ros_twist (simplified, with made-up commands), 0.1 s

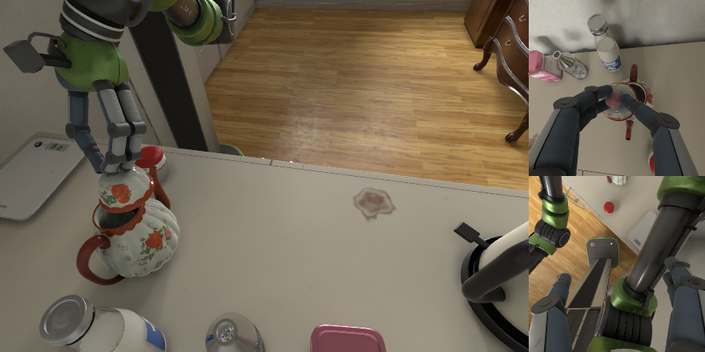R 257 -219 1400, 5 0 -100, 5 -100 0, 126, tips 0 -75 146, 12 74 147, -12 74 147. L 618 -222 1077, 51 -32 -80, -73 -65 -21, 11, tips 0 13 145, 12 -15 146, -12 -16 147. Camera 946 -169 1327, -58 30 -76, 52 85 -7

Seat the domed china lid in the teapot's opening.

right_twist: {linear: {x: 0.000, y: 0.000, z: 0.000}, angular: {x: 0.00, y: 0.00, z: 0.00}}
right_gripper: {position: 0.126}
right_thumb: {thumb_x: 0.000, thumb_y: 0.000, thumb_z: 0.000}
right_index: {index_x: 0.000, index_y: 0.000, index_z: 0.000}
right_middle: {middle_x: 0.000, middle_y: 0.000, middle_z: 0.000}
left_twist: {linear: {x: -0.003, y: -0.004, z: -0.004}, angular: {x: 0.00, y: 0.00, z: 0.00}}
left_gripper: {position: 0.000}
left_thumb: {thumb_x: 0.000, thumb_y: 0.000, thumb_z: 0.000}
left_index: {index_x: 0.000, index_y: 0.000, index_z: 0.000}
left_middle: {middle_x: 0.000, middle_y: 0.000, middle_z: 0.000}
